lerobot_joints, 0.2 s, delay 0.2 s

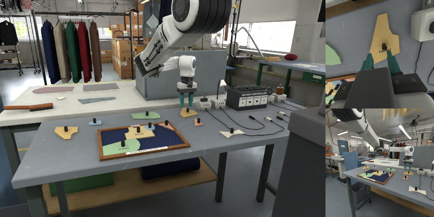R joints -11 61 77 62 -59 -88 -42, 852 -239 917, -1 0 -100, -10 -99 0, 38. Torso joints 547. Base. Camera -170 281 1295, 88 -33 -33, -35 -94 1
{"j1.pos": -10.8, "j2.pos": 61.3, "j3.pos": 76.7, "j4.pos": 61.6, "j5.pos": -59.2, "j6.pos": -87.7, "j7.pos": -42.4, "grip.pos": 41, "t1.pos": 547.3, "forward.pos": 0.0, "left.pos": 0.0, "turn_left.pos": 0.0}

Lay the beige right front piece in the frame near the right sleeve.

{"j1.pos": -6.9, "j2.pos": 61.6, "j3.pos": 75.2, "j4.pos": 56.1, "j5.pos": -58.8, "j6.pos": -85.7, "j7.pos": -40.9, "grip.pos": 41, "t1.pos": 547.3, "forward.pos": 0.1, "left.pos": 0.1, "turn_left.pos": 0.0}
